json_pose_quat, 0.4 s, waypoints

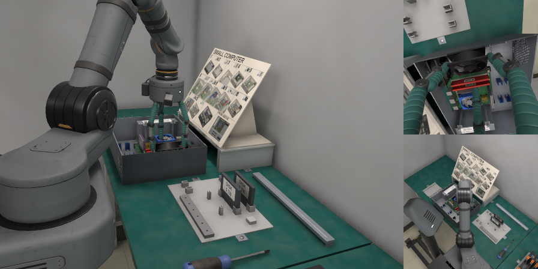R 376 400 102, 0 1 -100, -87 -50 0, 94. Base. Camera 103 -518 491, 37 86 -35, 93 -37 5
{"arm": {"position": [0.376, 0.400, 0.102], "rotation": [0.004, -0.865, 0.502, 0.001], "gripper": 0.094}, "base": [0.000, 0.000, 0.000]}

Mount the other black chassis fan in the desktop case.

{"arm": {"position": [0.376, 0.394, 0.089], "rotation": [0.004, -0.865, 0.502, 0.002], "gripper": 0.091}}
